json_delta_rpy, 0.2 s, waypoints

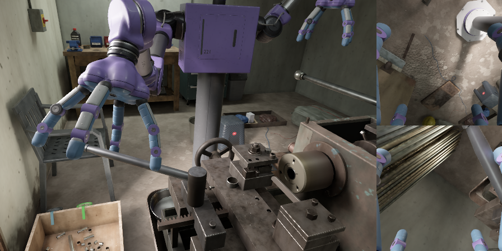R 833 -446 356, 50 -26 -82, 22 96 -16, 195, tips 0 -110 179, 116 1 176, 0 110 179, -110 0 179. L 328 364 527, 0 0 -100, 0 -100 0, 195, tips 0 110 179, 110 0 179, 0 -110 179, -110 0 179. Camera 1248 -357 602, -89 17 -43, 17 98 4

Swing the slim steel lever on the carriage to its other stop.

{"right": {"position": {"x": 30.4, "y": -2.3, "z": 1.1}, "rotation": {"roll": 0.0, "pitch": -0.7, "yaw": 9.0}, "thumb": {"thumb_x": 0.0, "thumb_y": 0.3, "thumb_z": 0.1}, "index": {"index_x": -22.0, "index_y": -4.0, "index_z": 8.0}, "middle": {"middle_x": 0.0, "middle_y": -0.2, "middle_z": 0.1}, "ring": {"ring_x": 0.2, "ring_y": 0.0, "ring_z": 0.1}}, "left": {"position": {"x": 0.1, "y": 0.1, "z": -0.1}, "rotation": {"roll": 0.0, "pitch": 0.1, "yaw": 0.0}}}
